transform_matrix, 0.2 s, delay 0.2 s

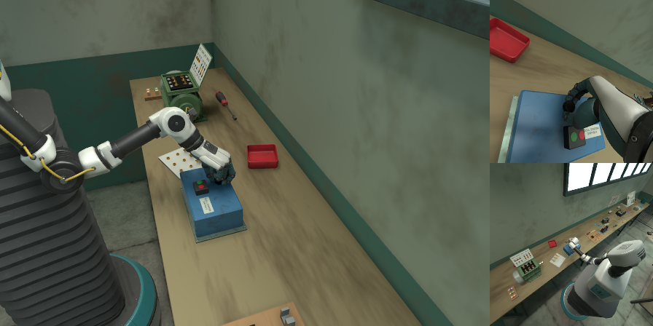R 508 -321 96, 0 0 -100, 79 -61 0, 21, tips 16 28 124, 24 64 125, 6 64 125, -10 40 60, -21 40 55. Base. Camera 191 -1047 747, 39 70 -60, 87 -50 -1
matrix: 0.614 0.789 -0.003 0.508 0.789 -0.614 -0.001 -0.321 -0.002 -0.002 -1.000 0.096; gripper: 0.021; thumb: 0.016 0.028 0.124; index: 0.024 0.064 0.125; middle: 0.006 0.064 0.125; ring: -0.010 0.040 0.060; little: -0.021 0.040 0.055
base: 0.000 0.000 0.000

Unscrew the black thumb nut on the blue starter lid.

matrix: -0.231 0.973 -0.003 0.508 0.973 0.231 0.004 -0.321 0.005 -0.002 -1.000 0.097; gripper: 0.006; thumb: 0.017 0.049 0.117; index: 0.022 0.053 0.122; middle: 0.006 0.054 0.121; ring: -0.010 0.041 0.058; little: -0.021 0.040 0.052
